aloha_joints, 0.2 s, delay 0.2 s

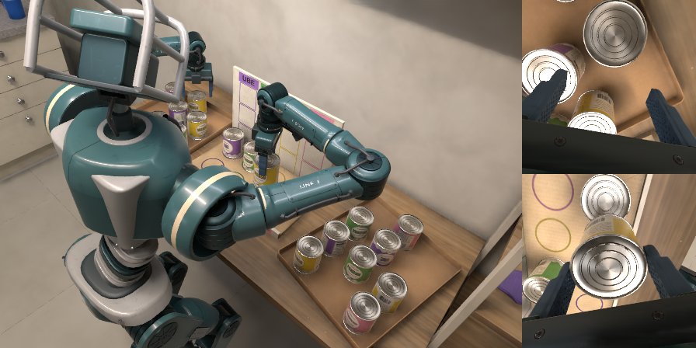R joints 98 33 -88 116 -81 93 -31, 374 -91 201, 0 -1 -100, -92 -40 1, 73. L joints 87 55 -89 80 -99 86 -107, 541 387 128, 8 10 -99, 75 -66 -1, 87. Torso joints 379. Base. Camera -258 -561 914, 57 44 -70, 66 -75 7
[1.520, 0.965, -1.554, 1.394, -1.721, 1.509, -1.863, 0.79, 1.716, 0.584, -1.545, 2.022, -1.416, 1.627, -0.539, 0.66, 0.379, 0.000, 0.000, 0.000]

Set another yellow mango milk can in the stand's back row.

[1.506, 0.893, -1.547, 1.127, -1.723, 1.474, -1.995, 0.79, 1.703, 0.425, -1.554, 1.890, -1.435, 1.614, -0.451, 0.58, 0.379, 0.000, 0.000, 0.000]
